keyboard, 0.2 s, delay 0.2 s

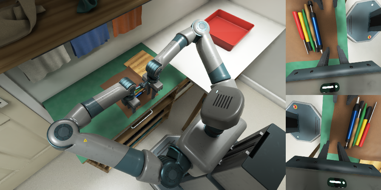R 54 888 544, -2 100 -2, -67 0 74, 33. L -67 888 442, 3 100 2, 67 0 -74, 32. Base. Camera 903, 0 85 52, 100 0 0

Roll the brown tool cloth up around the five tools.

R> a1 f1 w1 x3
